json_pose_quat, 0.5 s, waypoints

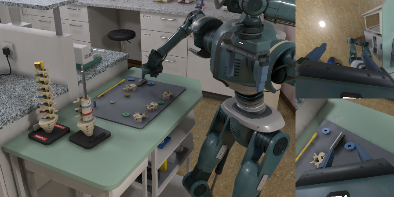R 112 -649 875, -15 -65 -75, -98 22 0, 66. L 322 334 1261, 0 0 -100, 0 -100 0, 110. Base. Camera 954 999 1639, -40 -80 -44, -89 46 -2
{"right": {"position": [0.112, -0.649, 0.875], "rotation": [0.278, 0.583, -0.731, 0.221], "gripper": 0.066}, "left": {"position": [0.322, 0.334, 1.261], "rotation": [0.000, 1.000, 0.000, 0.000], "gripper": 0.110}, "base": [0.000, 0.000, 0.000]}

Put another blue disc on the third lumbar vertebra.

{"right": {"position": [0.091, -0.670, 0.867], "rotation": [0.278, 0.581, -0.732, 0.221]}, "left": {"position": [0.323, 0.334, 1.262]}}
